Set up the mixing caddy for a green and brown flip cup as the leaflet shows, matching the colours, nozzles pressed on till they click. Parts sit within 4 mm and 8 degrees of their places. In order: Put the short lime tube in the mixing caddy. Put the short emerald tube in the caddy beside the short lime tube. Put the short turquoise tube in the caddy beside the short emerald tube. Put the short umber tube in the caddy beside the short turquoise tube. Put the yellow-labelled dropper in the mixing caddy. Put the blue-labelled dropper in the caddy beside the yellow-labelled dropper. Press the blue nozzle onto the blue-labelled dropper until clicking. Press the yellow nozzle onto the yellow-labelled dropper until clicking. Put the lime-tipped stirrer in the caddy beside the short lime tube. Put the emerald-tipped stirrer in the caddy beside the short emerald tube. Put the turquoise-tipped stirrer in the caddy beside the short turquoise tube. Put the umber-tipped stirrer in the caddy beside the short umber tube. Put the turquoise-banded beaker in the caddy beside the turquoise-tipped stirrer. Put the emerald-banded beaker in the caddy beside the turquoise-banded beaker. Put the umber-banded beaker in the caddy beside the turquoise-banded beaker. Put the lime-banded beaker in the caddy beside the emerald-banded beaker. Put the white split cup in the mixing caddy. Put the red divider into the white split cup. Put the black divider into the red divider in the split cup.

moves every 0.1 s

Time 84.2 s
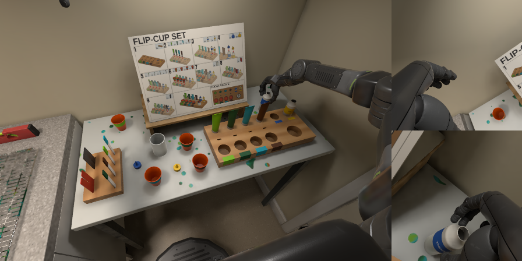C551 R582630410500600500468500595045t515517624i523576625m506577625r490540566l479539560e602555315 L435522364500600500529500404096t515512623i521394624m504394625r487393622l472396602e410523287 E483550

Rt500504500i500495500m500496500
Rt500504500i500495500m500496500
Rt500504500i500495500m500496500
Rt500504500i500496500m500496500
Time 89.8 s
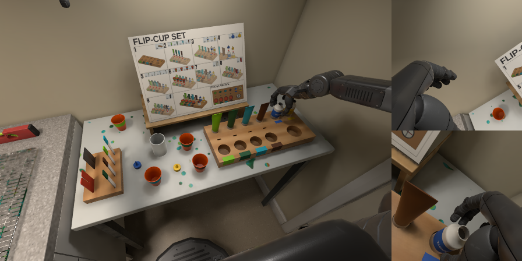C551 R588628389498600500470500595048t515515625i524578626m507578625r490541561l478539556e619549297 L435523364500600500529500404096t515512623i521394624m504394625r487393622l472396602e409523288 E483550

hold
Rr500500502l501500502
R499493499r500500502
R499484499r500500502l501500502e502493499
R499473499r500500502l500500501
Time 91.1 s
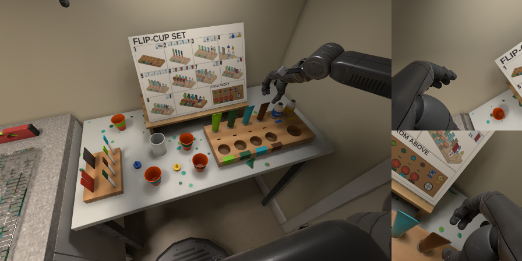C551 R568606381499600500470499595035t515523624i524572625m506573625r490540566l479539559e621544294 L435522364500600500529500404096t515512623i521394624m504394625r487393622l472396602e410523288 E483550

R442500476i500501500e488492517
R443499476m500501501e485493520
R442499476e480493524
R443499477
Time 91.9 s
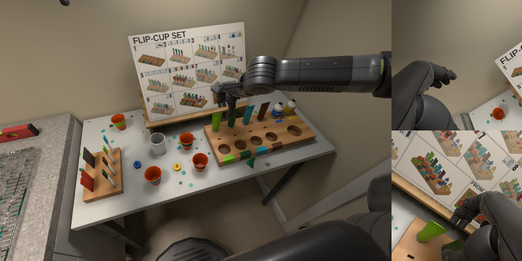C551 R524606364499600500470500595037t515521624i524573625m506574625r490540566l478539560e605539313 L435522364500600500529500404096t515512623i521394624m504394625r487393622l472396602e410522288 E483550

R442499476e454493531
R442498477e450492529
R443500477500500499500
R444499477
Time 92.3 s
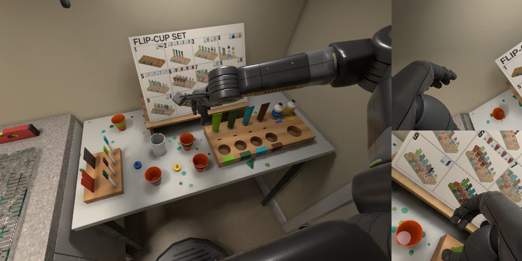C551 R505606356499600500469500595037t515521624i524573625m506574625r490540566l478539560e587537324 L435523364500600500529500404096t515512623i521394624m504394625r487393622l472396602e410523288 E483550

R443498476
R443498477e444500516
R443499477e441499512
R443499477e439498507
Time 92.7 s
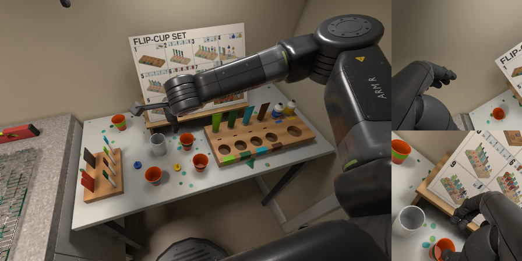C551 R480606346500600500469500595037t515521624i524573625m506574625r490540566l478539560e564537331 L436523364500600500529500404096t515512623i521394624m504394625r487393622l472396602e410523288 E483550

R444499477500499500500e441501503
R444502477e440505499
R445505477e443508496
R452520479e446517493
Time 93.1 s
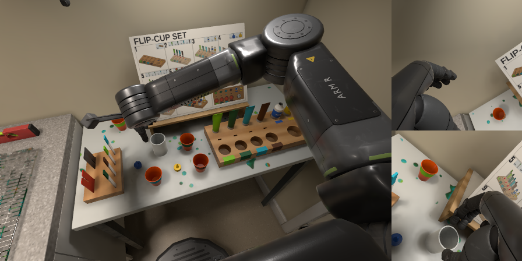C551 R458607338500600499468501595037t515521624i524573625m506574625r490540566l478539560e541538331 L436522364500600500529500404096t515512623i521394624m504394625r487393622l472396602e411523288 E483550

R462534484e455524492
R475545490
R488552494
R497548497
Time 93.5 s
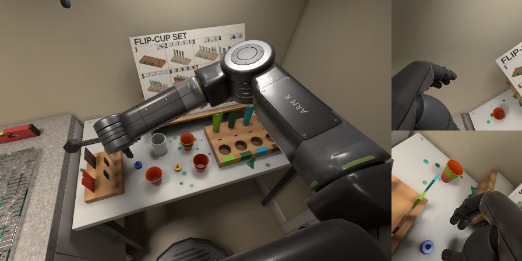C551 R447621334500600499468501595037t515521624i524573625m506574625r490540566l478539560e527549329 L436523364500600500529500404096t515512623i521394624m504394625r487393622l472396602e411523288 E483550

R502536499
R502520500e496512498
R502508500
hold
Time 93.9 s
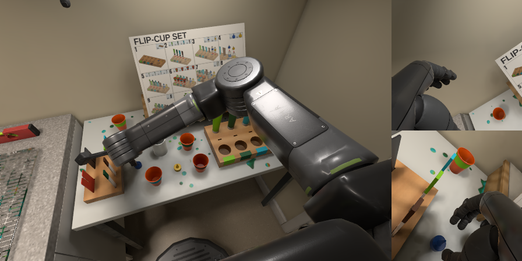C551 R446634333500600500468500595037t515521624i524573625m506574625r490540566l478539560e526555328 L436523364500600500529500404096t515512623i521394624m504394625r487393622l472396602e411523288 E483550

R501499499
hold
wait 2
R502499500
hold
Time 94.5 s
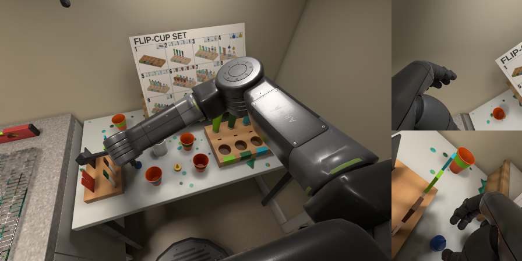C551 R446634333500600500468500595037t515521624i524573625m506574625r490540566l478539560e526555328 L436523364500600500529500404096t515512623i521394624m504394625r487393622l472396602e411523288 E483550

R502500500
hold
hold
hold
R501506499
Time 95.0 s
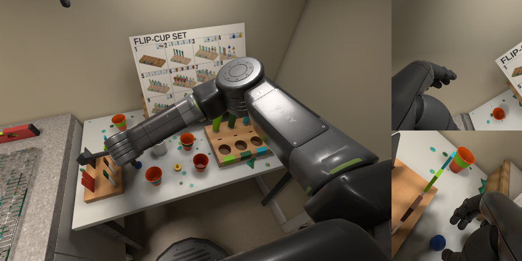C551 R447634333500600500468500595037t515521624i524573625m506574625r490540566l478539560e526555328 L436523364500600500529500404096t515512623i521394624m504394625r487393622l472396602e411523288 E483550

R502513499501499500500
R502521499
R501523500
R501522499
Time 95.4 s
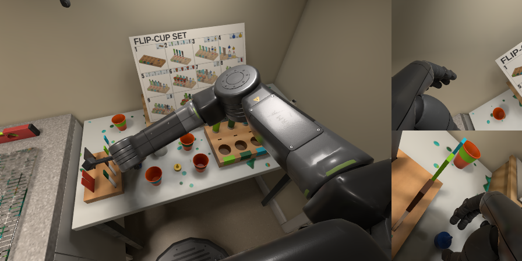C551 R447641334500600500467500595037t515521624i524573625m506574625r490540566l478539560e526560327 L436523364500600500529500404096t515512623i521394624m504394625r487393622l472396602e411523288 E483550

R500517499500500500500e495509497
R501509499
R501503499
hold
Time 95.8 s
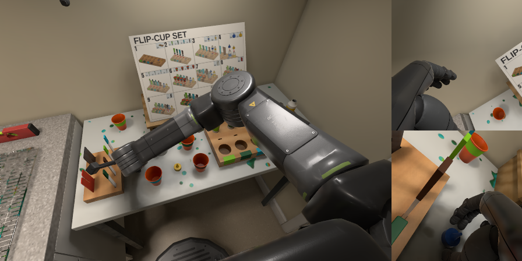C551 R447646333500600500467500595037t515521624i524573625m506574625r490540566l478539560e524562326 L436522364500600500529500404096t515512623i521394624m504394625r487393622l472396602e411522288 E483550

Rt500503500i500498500m500497500
Rt500505500i500496500m500495500
Ri500496500m500495500
Rt500504500i500496500m500495500
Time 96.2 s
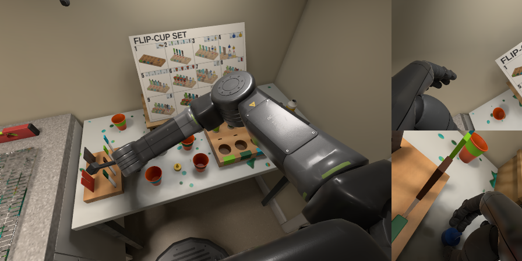C551 R447646333500600500467500595029t515525624i524570625m506569625r490540566l478539560e524562326 L436522364500600500529500404096t515512623i521394624m504394625r487393622l472396602e411522288 E483550

Rt500504500i500496500m500495500
Ri500496500m500495500
Rt500501500i500495500m500494500
Ri500499500m500499500
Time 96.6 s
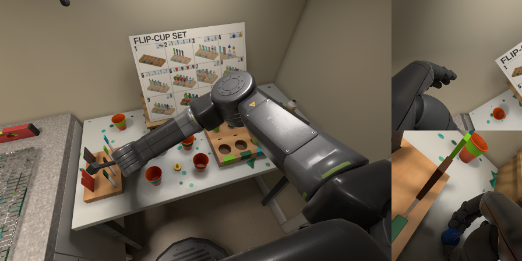C551 R447646333500600500467500595023t515526625i524565626m506563626r490540566l478539560e524562326 L436522364500600500529500404096t515512623i521394624m504394625r487393622l472396602e411522288 E483550

Rt501512497i499496499m500495498r500500498l501500498
Rt502524492i499492497m500491495r500500497l501500497
Rt503530488i498487495m499487493r500500497
Rt502528490m499487494r500500497l501500497
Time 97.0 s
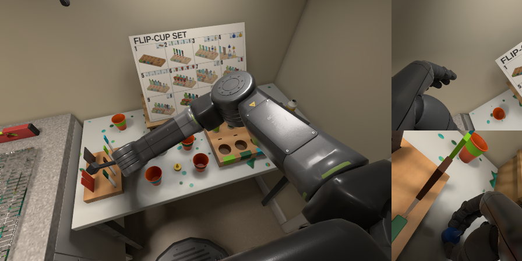C551 R447646333500600500467500595018t516531623i524565625m506563625r490540563l479539557e524562326 L436522364500600500529500404096t515512623i521394624m504394625r487393622l472396602e411522288 E483550

R501497500i498485495m499486494r500500497
R501488500t502526490r500500497l501500498
R501476500r500500497l500500498
R500460499
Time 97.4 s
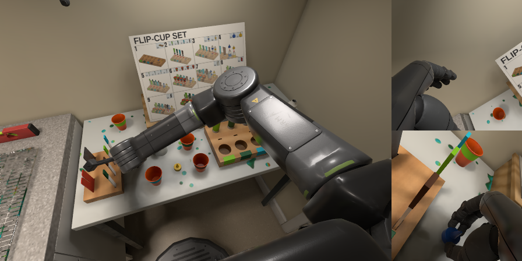C551 R447640333500600500467500595017t515531624i524565625m505562625r490540560l479539554e525560327 L436522364500600500529500404096t515512623i521394624m504394625r487393622l472396602e411522288 E483550

R501448499r500501497l500501498e505469505
R500439499e507461505
R501438500e509460504
R505438501r499501499l500501499e512462503
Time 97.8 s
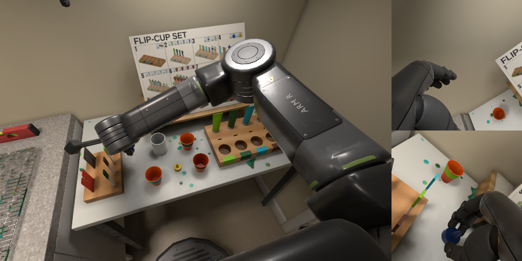C551 R447618334500600500467500595017t515531624i524565625m505562625r490541557l479540552e528547329 L436522364500600500529500404096t515512623i521394624m504394625r487393622l472396602e411522288 E483550

R512439504
R526449509
R541461515m500487495r500501499l500501499
R553477520e554484505
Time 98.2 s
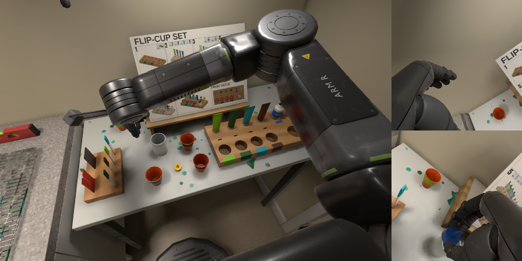C551 R458600338500600500467500595017t515531624i524565625m505562625r490542556l478542551e540535331 L436523364500600500529500404096t515512623i521394624m504394625r487393622l472396602e411523288 E483550

R557489521e560491503
R559498522e562498500
R559499522e562499495
R559500522
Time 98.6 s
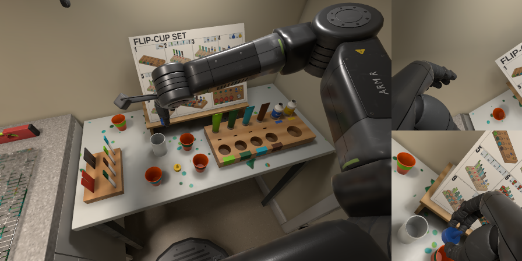C551 R477599346500600500467500595017t515531624i524565625m505562625r490542556l478542551e563533330 L436522364500600500529500404096t515512623i521394624m504394625r487393622l472396602e410523288 E483550

R558499521
R558497522
R558499522e556504479
R559500522e554503475
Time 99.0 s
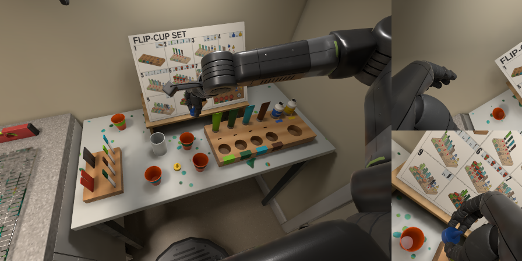C551 R503598355500600500467500595017t515531624i524565625m505562625r490542556l478542551e586534324 L436522364500600500529500404096t515512623i521394624m504394625r487393622l472396602e410522288 E483550

R557499521
R558500521
R557499522
R558499522
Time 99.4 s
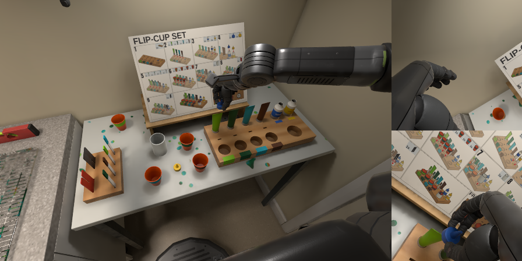C551 R526599364500600500467500594017t515531624i524565625m505562625r490542556l478542551e605538313 L435522364500600500529500404096t515512623i521394624m504394625r487393622l472396602e410523288 E483550

R557498522e532506470
R558498522e528506471
R558498522e524507473
R558499521t501526490i497485495m501488494r500501500e520507475
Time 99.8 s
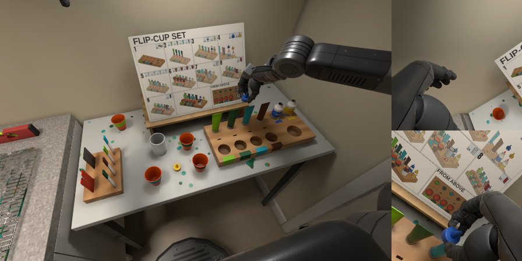C551 R549599373500600500467500594017t515531624i524565625m505562625r490542556l478542551e616541301 L435522364500600500529500404096t515512623i521394624m504394625r487393622l472396602e410523288 E483550

R558499521
R557498522
R558499522
R557503522
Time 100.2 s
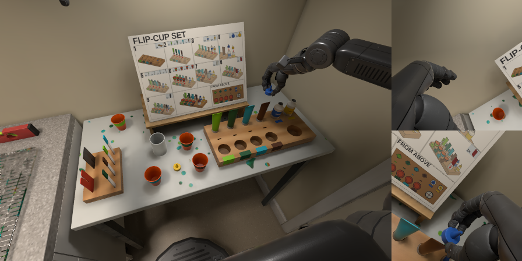C551 R571598382500600500467500595017t514531624i524564625m506562625r490543556l478542551e621543294 L435522364500600500529500404096t515512623i521394624m504394625r487393622l472396602e410522288 E483550

R554510520
R545523516
R533535512
R518536506
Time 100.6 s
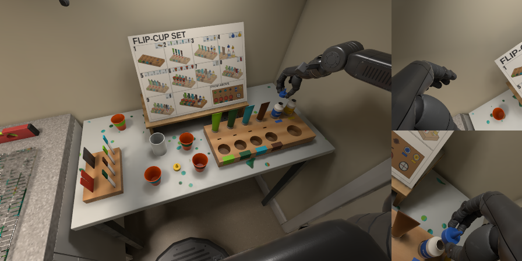C551 R587609388500600499467501594017t514531624i524564625m506562625r490543556l478542551e622545293 L435522364500600500529500404096t515512623i521394624m504394625r487393622l472396602e410523288 E483550

R507527502501501499500e498502505
R501514499e499499502
hold
hold
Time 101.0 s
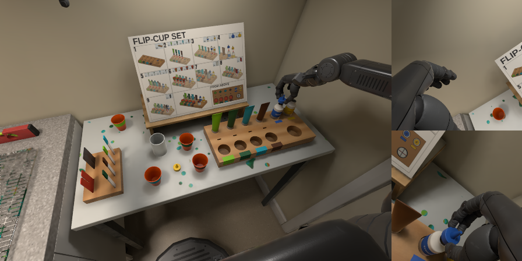C551 R589615389501600500468500595018t514531624i524565625m506563625r490543556l478542551e621546294 L435522364500600500529500404096t515512623i521394624m504394625r487393622l472396602e409523288 E483550

Rt504527490
hold
hold
hold
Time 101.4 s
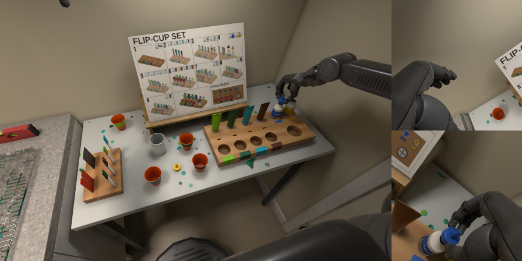C551 R589615389501600500468500595018t515530624i524565625m506562625r490543556l478542551e621546294 L435522364500600500529500404096t515512623i521394624m504394625r487393622l472396602e410523288 E483550

R497498498
hold
hold
R499498499
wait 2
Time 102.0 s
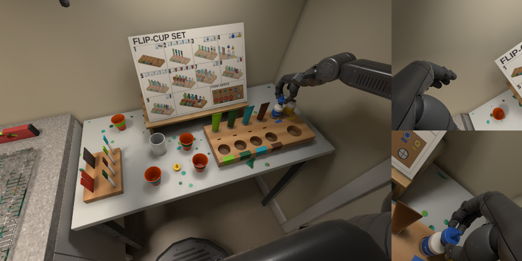C551 R588615389501600500468500595018t515530624i524565625m506562625r490543556l478542551e621546295 L435522364500600500529500404096t515512623i521394624m504394625r487393622l472396602e410523288 E483550

R500501498
R501504498
R502505498
R501503498
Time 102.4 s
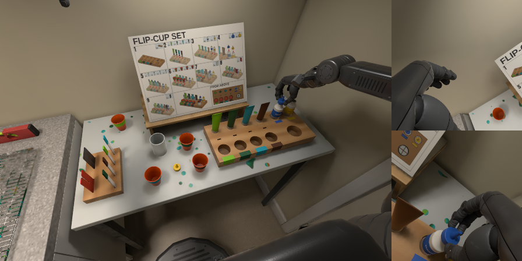C551 R589616389501600500468500595019t515530624i524565625m506563625r490543556l478542551e621546295 L435522364500600500529500404096t515512623i521394624m504394625r487393622l472396602e410523288 E483550

R500502498t504528489
R499502498
R499503499
R499504499
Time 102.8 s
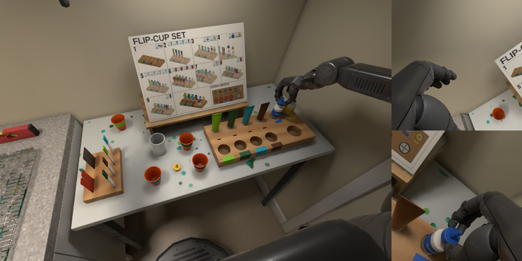C551 R589618389501600500468500595019t515530624i524565625m506562625r490543556l478542551e621547295 L435522364500600500529500404096t515512623i521394624m504394625r487393622l472396602e410523288 E483550

R499503499
R500503498
R500504498
R500506498
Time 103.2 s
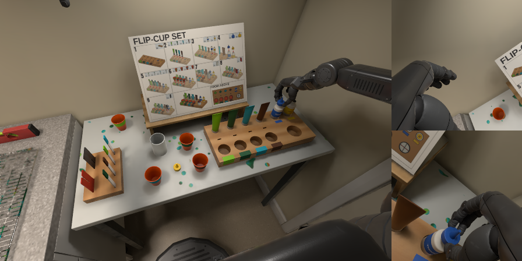C551 R589618389500600501468499595019t515530624i524565625m506562625r490543556l478542551e621547295 L435522364500600500529500404096t515512623i521394624m504394625r487393622l472396602e410523288 E483550

R500509498
R500511498
R499507499
R499507497
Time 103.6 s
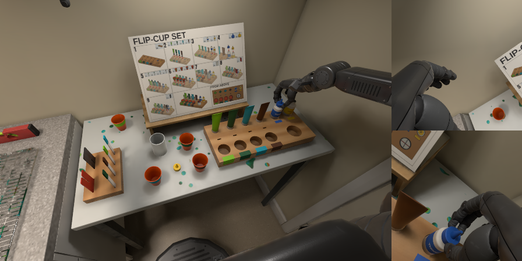C551 R589621389500600501468499595018t515530624i524565625m506562625r490543556l478542551e620548296 L435522364500600500529500404096t515512623i521394624m504394625r487393622l472396602e410523288 E483550

R500507497
R500506497
R500501498
R500496498
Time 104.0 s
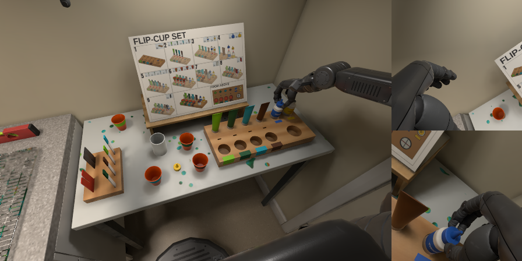C551 R589621389500600501468499595018t515530624i524565625m506562625r490543556l478542551e621548296 L435522364500600500529500404096t515512623i521394624m504394625r487393622l472396602e410523288 E483550

R499494498
R499492498
hold
R499494498
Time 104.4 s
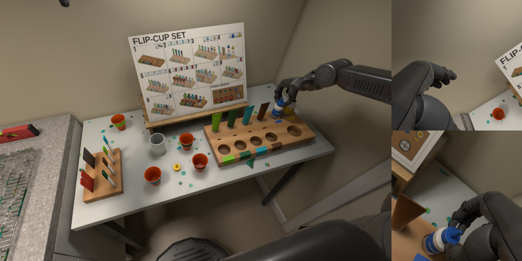C551 R589619388500600500468500595019t515530624i524565625m506563625r490543556l478542551e621547295 L435522364500600500529500404096t515512623i521394624m504394625r487393622l472396602e410523288 E483550

hold
hold
hold
R499500499
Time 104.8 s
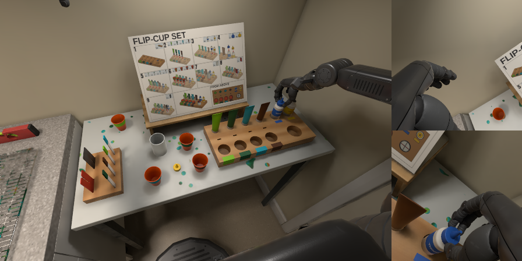C551 R589619388500600500468500595018t515530624i524565625m506563625r490543556l478542551e621547295 L435522364500600500529500404096t515512623i521394624m504394625r487393622l472396602e410523288 E483550

R499502499
R499503498
R500503498t503522492i498488496m500491496
Rt501507498i499496499m500497499
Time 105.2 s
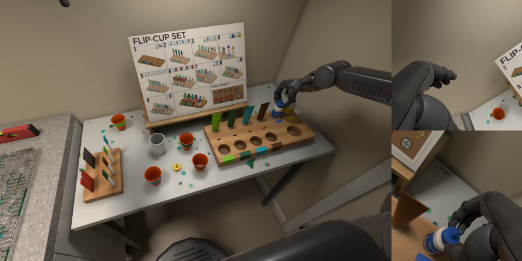C551 R589620388501600500468500595019t516530624i524565625m507563625r490543556l478542551e621548295 L435522364500600500529500404096t515512623i521394624m504394625r487393622l472396602e410523288 E483550

Rt500499500i500501500m500501500
R499499499t500499500i500501500
Rt500499500i500502500m500502500
Rt500498500i500502500m500503500
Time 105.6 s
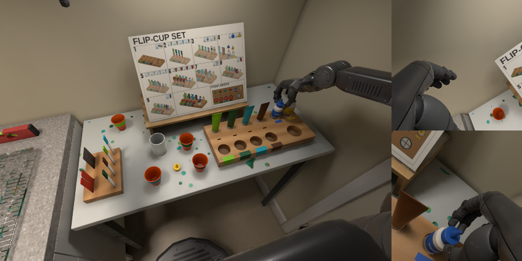C551 R589621388501600500468500595024t516527624i525568625m506565625r490543556l478542551e621548295 L435522364500600500529500404096t515512623i521394624m504394625r487393622l472396602e410523288 E483550

Rt500494500i500505500m500507500r500499501l500499501
Rt500494500i499506500m500507500r500500503
Ri499503500r500498506l501498505
Rr500499503l501499503
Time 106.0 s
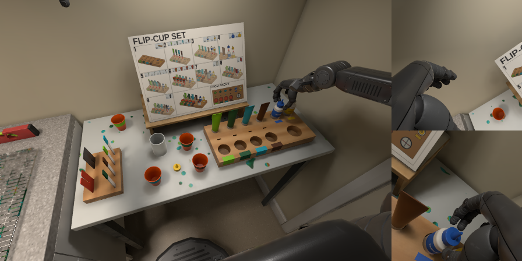C551 R589621388501600500468500595036t515522624i524573625m506572625r490541561l479540554e621548295 L435522364500600500529500404096t515512623i521394624m504394625r487393622l472396602e410523288 E483550

R499497499i500499500r500497504l501499505
R499489499r500498503l500499504
R499479499r500499503
R499468498r500500502l500500502
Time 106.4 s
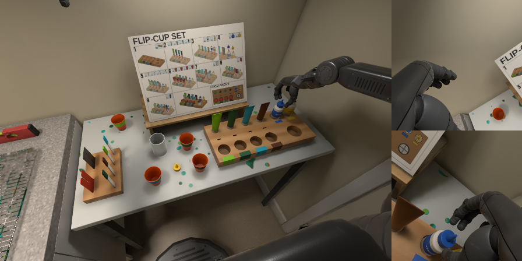C551 R589616388500600500468500595036t515521624i524572625m506572625r490539564l478539559e621547294 L435522364500600500529500404096t515512623i521394624m504394625r487393622l472396602e410523288 E483550

R498466495t500499500i500501500m500501500
R488475482r500501501
R476489467r500501501
R466501456499499501500
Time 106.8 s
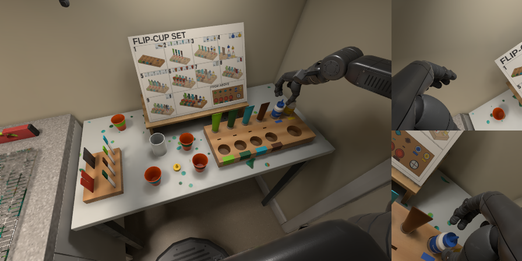C551 R583608380501600500468500595037t515520624i524573625m507573625r490540566l479539559e624546289 L435522364500600500529500404096t515512623i521394624m504394625r487393622l472396602e410523288 E483550

R463506455
R460509457
R456509461500500500500
R452510466
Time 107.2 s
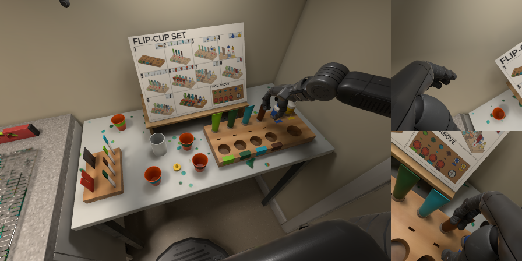C551 R567612365500600501468499595037t515520624i524573625m507573625r490540566l479539559e627548284 L435522364500600500529500404096t515512623i521394624m504394625r487393622l472396602e410523288 E483550

R449510470e492497517
R447510474e487495526
R447510477e483495532
R446511478e477497536
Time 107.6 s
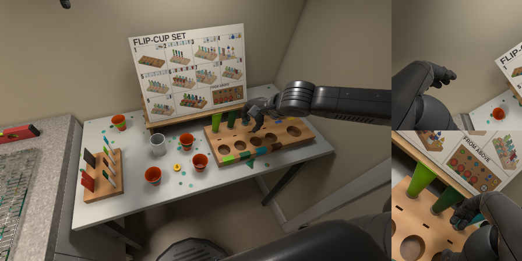C551 R547617356500600500468500595037t515520624i524573625m507573625r490540566l479539559e622547293 L435523364500600500529500404096t515512623i521394624m504394625r487393622l472396602e410523288 E483550

R446510478
R446510478
R445511477
R445510478e456505542
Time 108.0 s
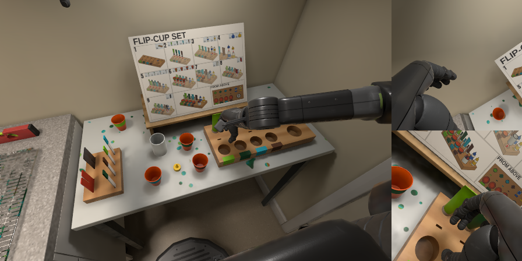C551 R526621347500600500468500595037t515520624i524573625m507573625r490540566l479539559e611548308 L435522364500600500529500404096t515512623i521394624m504394625r487393622l472396602e410523288 E483550

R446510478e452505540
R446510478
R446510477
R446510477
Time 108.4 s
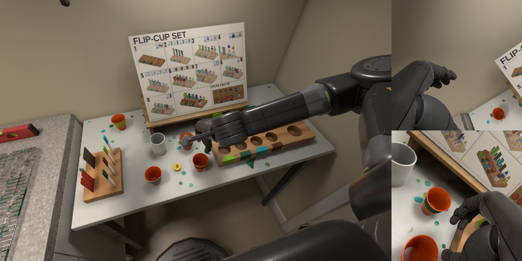C551 R505625339500600500468500595037t515520624i524573625m507573625r490540566l479539559e591551323 L436522364500600500529500404096t515512623i521394624m504394625r487393622l472396602e410522288 E483550

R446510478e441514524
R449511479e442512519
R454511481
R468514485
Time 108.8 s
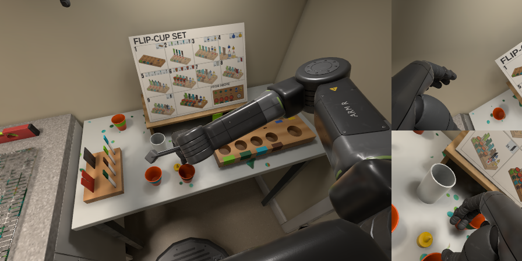C551 R487630332500600500468500595037t515520624i524573625m507573625r490540566l479539559e569556330 L436522364500600500529500404096t515512623i521394624m504394625r487393622l472396602e411523288 E483550

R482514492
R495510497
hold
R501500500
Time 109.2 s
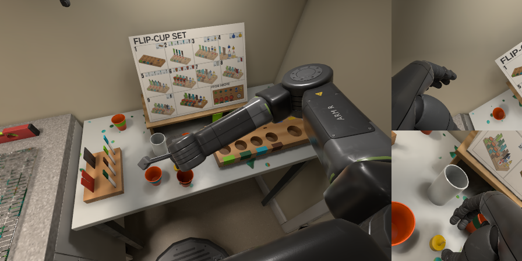C551 R484633331500600500468500595037t515521624i524573625m507573625r490540566l479539559e563560331 L436522364500600500529500404096t515512623i521394624m504394625r487393622l472396602e410523288 E483550

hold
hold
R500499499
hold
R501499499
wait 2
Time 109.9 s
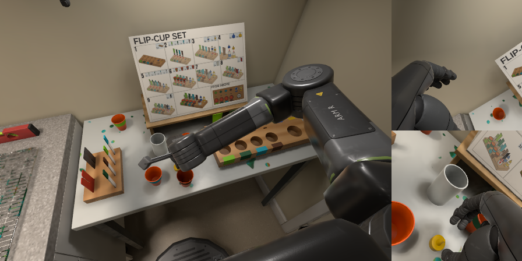C551 R484634331500600500468500595037t515520624i524573625m507573625r490540566l479539559e564560331 L436522364500600500529500404096t515512623i521394624m504394625r487393622l472396602e410523288 E483550

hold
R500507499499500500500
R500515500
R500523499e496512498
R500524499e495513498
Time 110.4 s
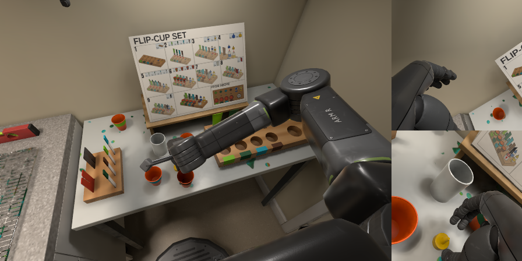C551 R484639331500600499468501595037t515520624i524573625m507573625r490540566l479539559e563563330 L436522364500600500529500404096t515512623i521394624m504394625r487393622l472396602e410523288 E483550

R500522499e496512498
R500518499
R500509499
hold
